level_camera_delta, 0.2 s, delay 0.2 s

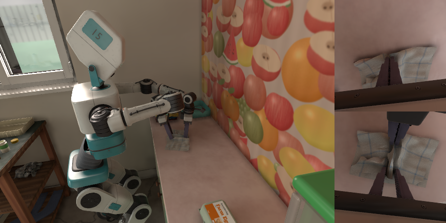R -26 677 1069, 26 97 -2, -9 0 -100, 26. L 66 679 1062, -13 99 1, -8 0 -100, 2. Base. Camera 701, -3 43 90, 100 8 0

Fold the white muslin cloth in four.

R485486500500500502513 L501500500501500506498 B500500500
